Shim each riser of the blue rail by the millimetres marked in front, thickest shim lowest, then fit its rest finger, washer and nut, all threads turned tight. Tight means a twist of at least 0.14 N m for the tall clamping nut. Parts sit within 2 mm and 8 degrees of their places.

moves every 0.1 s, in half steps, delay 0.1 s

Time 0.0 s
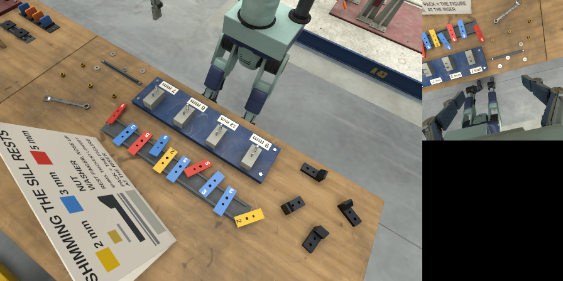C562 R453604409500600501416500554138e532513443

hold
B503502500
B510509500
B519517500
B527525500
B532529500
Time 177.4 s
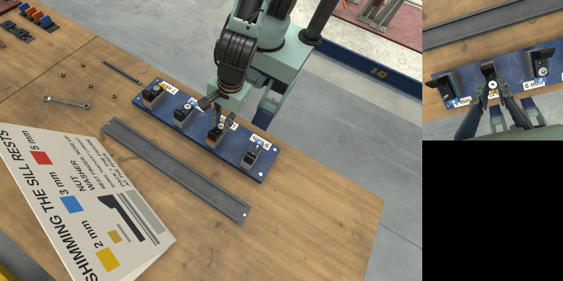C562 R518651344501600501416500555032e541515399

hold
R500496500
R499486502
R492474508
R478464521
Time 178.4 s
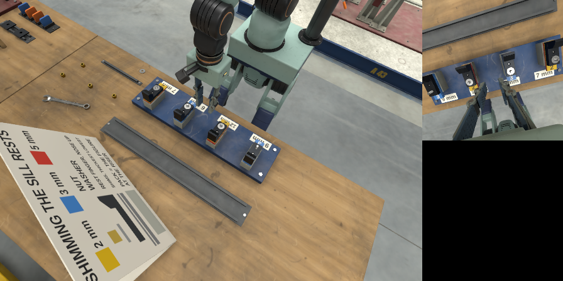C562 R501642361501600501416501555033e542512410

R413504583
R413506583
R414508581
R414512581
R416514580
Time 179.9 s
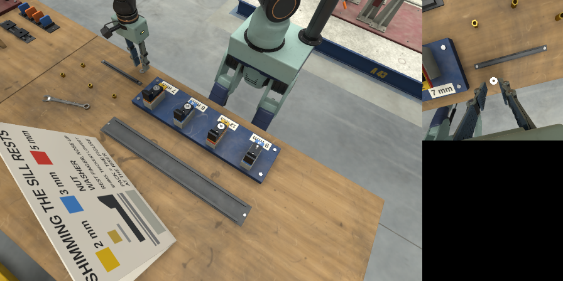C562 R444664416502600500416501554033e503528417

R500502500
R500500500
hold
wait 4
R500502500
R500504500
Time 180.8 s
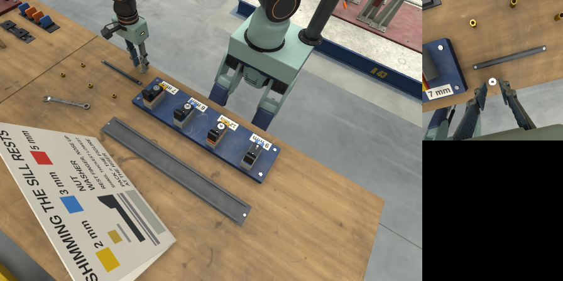C562 R444664416501600500416501554033e503528417

R500508500
R500510500502500501500
R500512500
R502512501
R502510501
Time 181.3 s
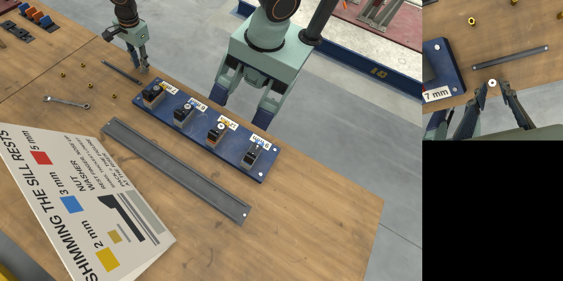C562 R444667416501600501416500554033e501529416

R500510500
R500510500
R500510500
R500508500
hold
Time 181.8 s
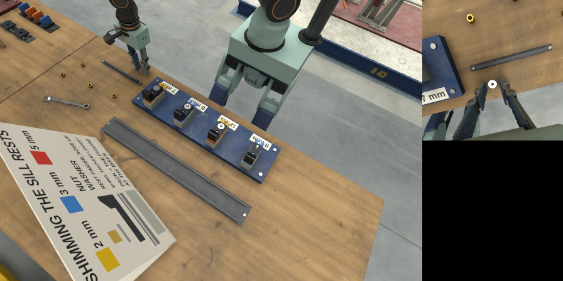C562 R444669416501600501416500554033e500530416

hold
R500504500500500500484
hold
hold
hold
hold
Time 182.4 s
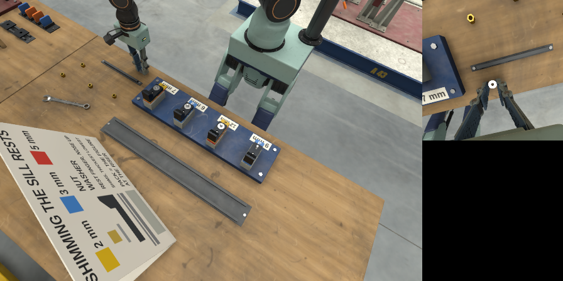C562 R444669415501600501416500554021e500530416

hold
R500494500
R503480499
R514458488
R528440475
R551436456
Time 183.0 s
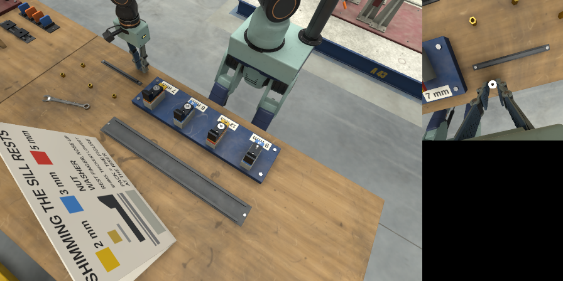C562 R446663414500600501416500554021e507525416

R570440438
R583450427
R589456423
R589466423
R593474420
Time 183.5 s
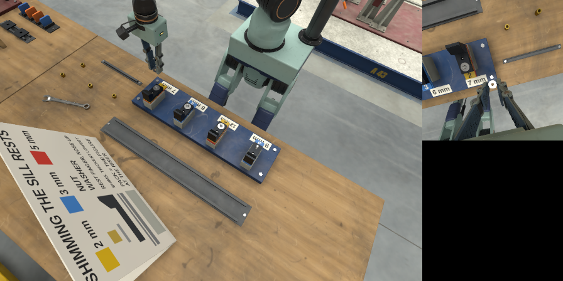C562 R466648396499600502416499554021e528515413

R593480418
R593482418
R595484419
R593488418
R594492416
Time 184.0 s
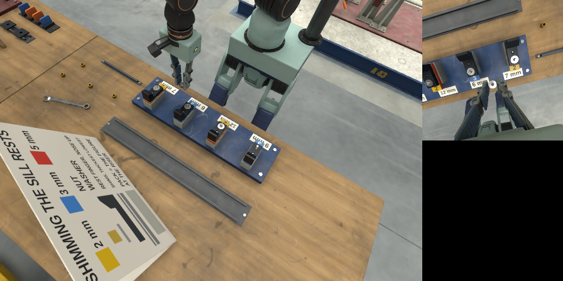C562 R491643374499600502416498554021e542511413

R594496416
R596498417
R593498418
R594500416
R594500416
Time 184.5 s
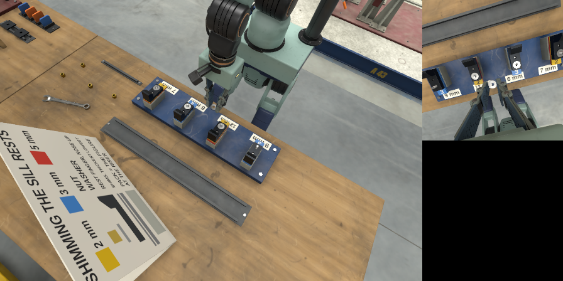C562 R517642352499600502416498554021e546512408

R595500414
R593500418
R583506427
R569512440
R543516460
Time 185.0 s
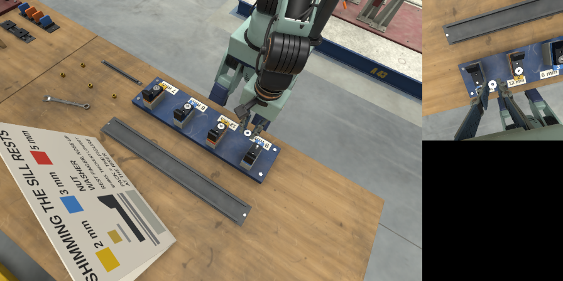C562 R541643331499600502416498554021e548516395

R522516479
R507510494
R501504498
hold
hold
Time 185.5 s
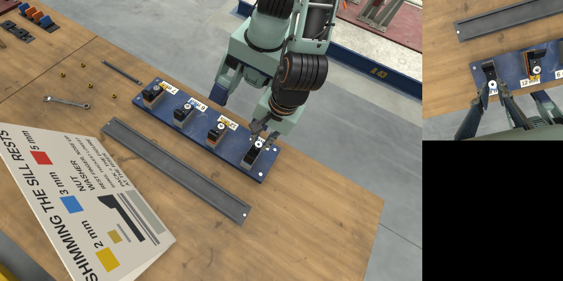C562 R546645327500600501416499554021e548517392

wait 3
R500502500
R500504500
R500508500
R500510500
R502510501
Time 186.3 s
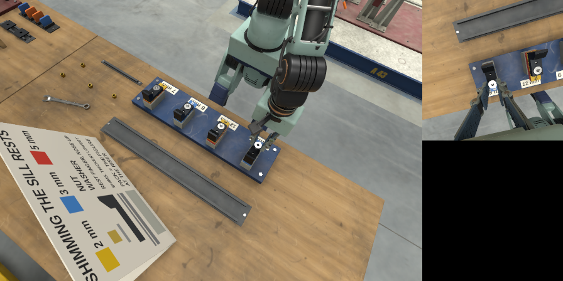C562 R546647327500600501416499554021e548517391

R502510501
R500510500
R498508499
R500508500
R499510502
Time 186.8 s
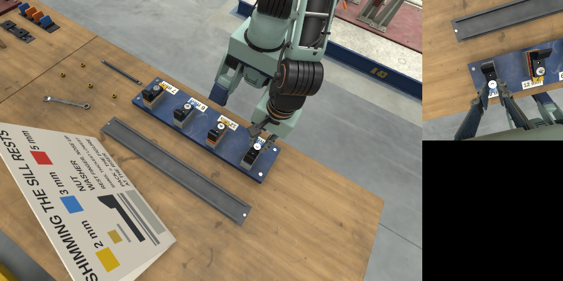C562 R546649327500600501416499554021e548518390

R499510502
R500508500
R500506500
hold
hold
R500500500
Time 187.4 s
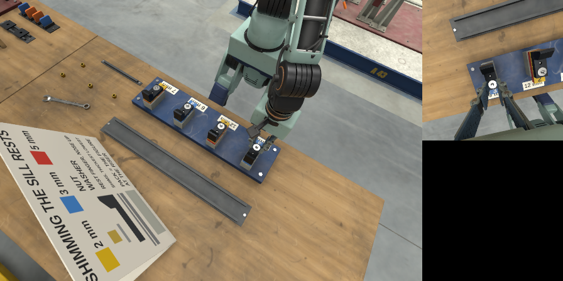C562 R546651327500600501416499554021e548518389

hold
hold
hold
R500500500500500500512
hold
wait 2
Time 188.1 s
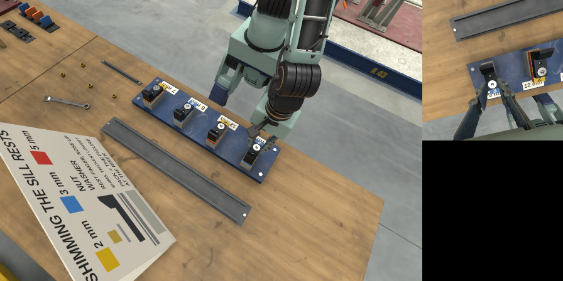C562 R546651327500600501416499554033e548518389

R500496500500500500492
R498484499
R490472504
R470460515500496500500
R443456528500492500500
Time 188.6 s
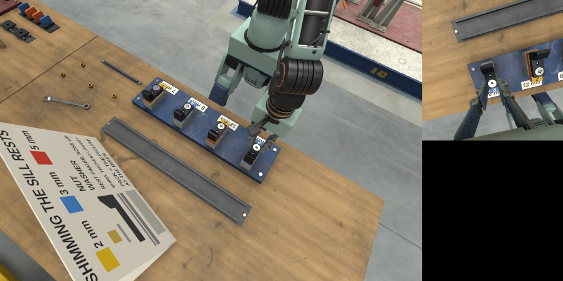C562 R544647327500600501416499554025e548516393

R416468540500490500500
R398484546500488500500
R390492549501486498500
R388494550500486500500
R387496552502486501500
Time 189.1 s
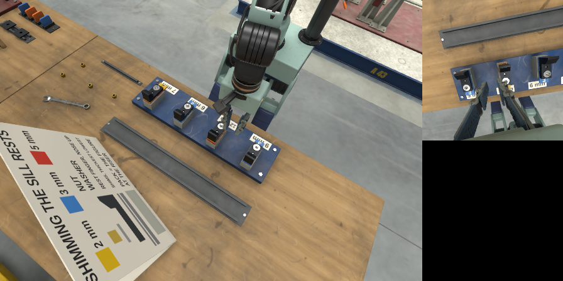C562 R519640339501600501410501544025e543514403

R387500552501486503500
R388500550501484503500
R389500551502486501500
R388500550500486500500
R388500550499486502500
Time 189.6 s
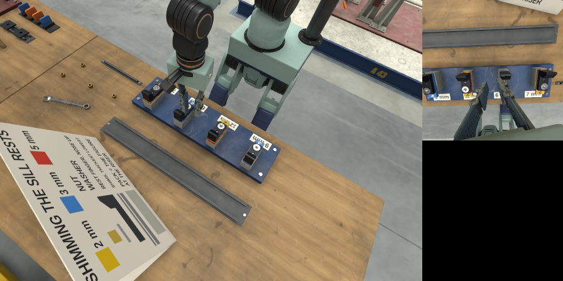C562 R489640353501600501405501532025e533516405

R388500550501486503500
R389500551501486503500
R388502550499486502500
R389506551499486502500
R395520547501486503500
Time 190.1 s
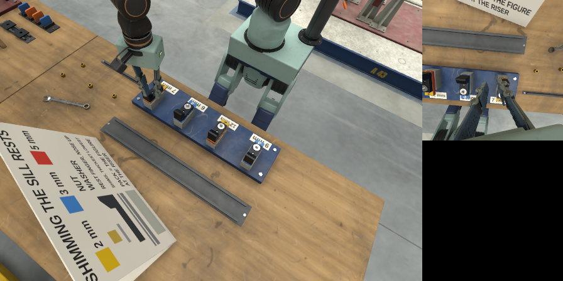C562 R458640367501600500402501519025e518521406

R401538545501486503500
R406558543501486503500
R411568541499486502500
R418570535499486502500
R432562528499490502500
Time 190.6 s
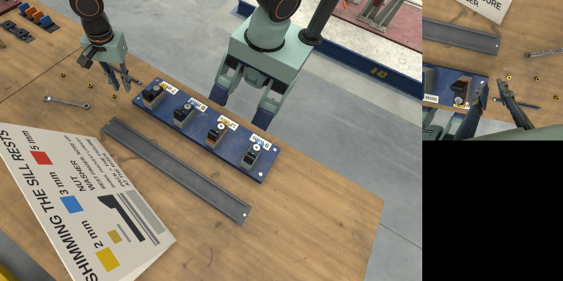C562 R432654379502600501400502506025e497535406

R455546518501494503500
R476528510501496503500
R490510502
hold
R501500498499500502500
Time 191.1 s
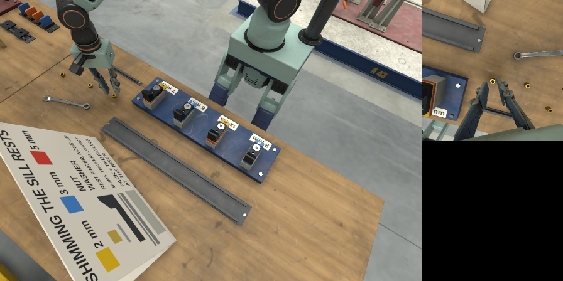C562 R424662382501600501400501501025e491541407

hold
hold
hold
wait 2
R500508500
R500516500500498500500
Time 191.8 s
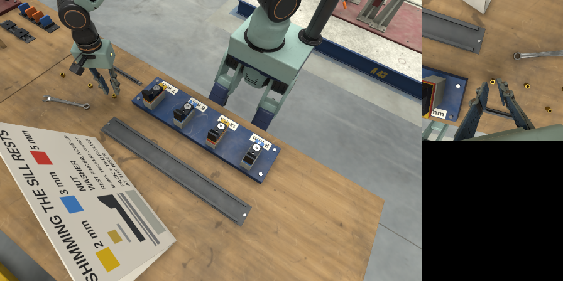C562 R424663382500600501400500501025e491541407

R500524500
R498524499500498500500
R500522500
R500518500
R500512500
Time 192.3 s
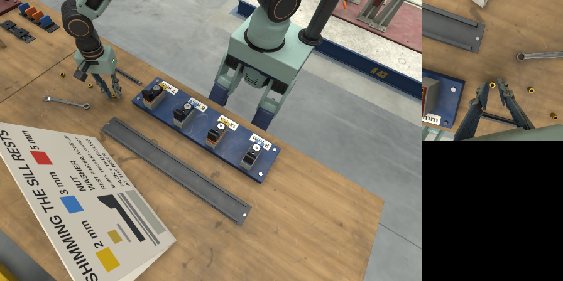C562 R424669382501600501400501499025e489544406

R500506500
R500504500
hold
R500504500500500500490
R500504500500500500490
R500504500500500500490
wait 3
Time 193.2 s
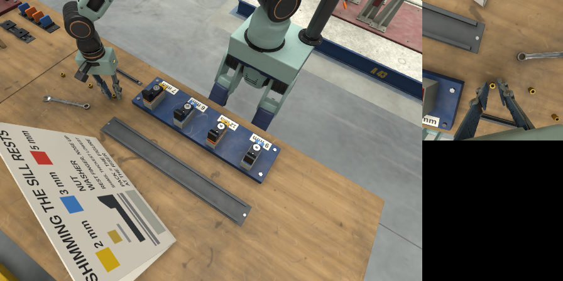C562 R424669382500600500400501499025e489544406

R500504500500500500487
hold
hold
hold
hold
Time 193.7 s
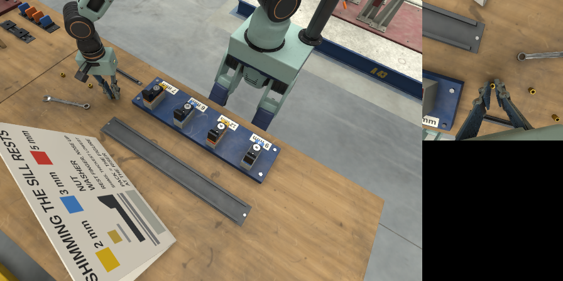C562 R424669382500600500400500499013e489544406

R500502500500500500496
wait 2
R500494500
R500482500
R507462499500492500500
R518446499500480500500
R533442499500464500500
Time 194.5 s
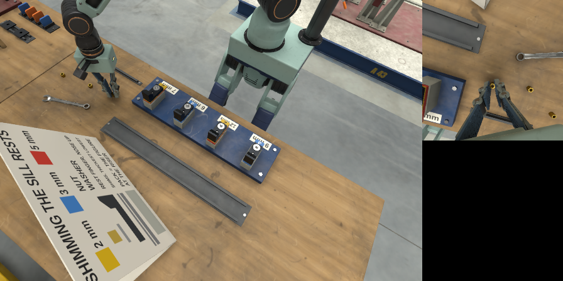C562 R425664382500600500400500495012e492540408

R545444497501450498500
R555448497501440498500
R557452498501436498500
R560454497501434498500
R560456497501434498500
